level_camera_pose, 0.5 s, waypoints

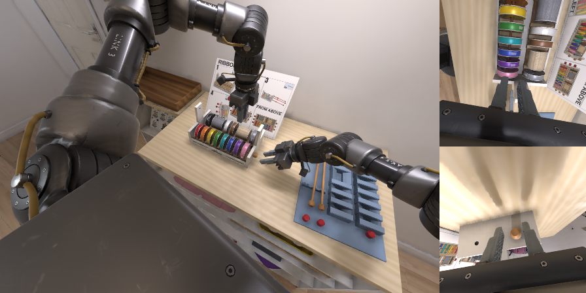R 191 566 411, -60 71 36, -51 0 -86, 34. L 84 408 486, 2 100 1, 61 -2 80, 18. Base. Head 40 50. Camera 627, 0 77 64, 100 0 0
R548642353440571536449500414034 L521602371502600501561498580018 B500500500 E500500

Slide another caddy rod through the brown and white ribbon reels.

R570622326443571542450510414040 L551608362509600500590492543018
